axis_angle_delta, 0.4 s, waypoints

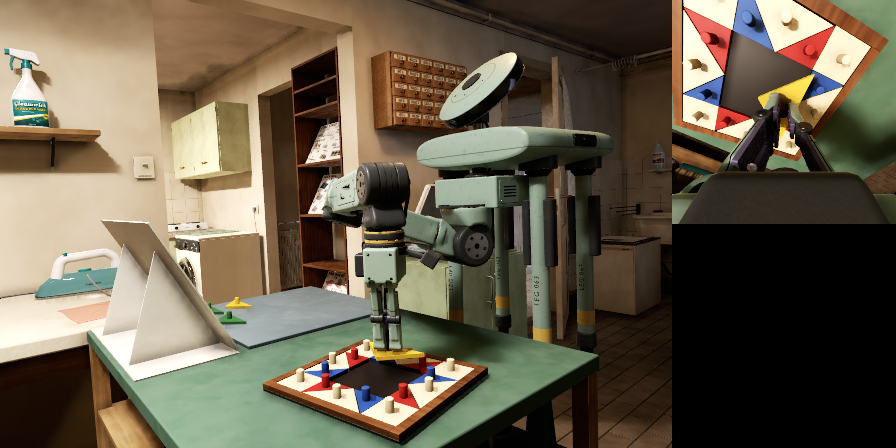R 722 239 64, 0 0 -100, -81 -59 0, 9. Base. Camera 1194 773 294, -58 -81 -6, -81 58 -5

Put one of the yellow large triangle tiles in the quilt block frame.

position: 0.1 0.0 -1.8; rotation: 0.00 0.00 -1.00 1.0; gripper: 0.0
base: 0.0 0.0 0.0
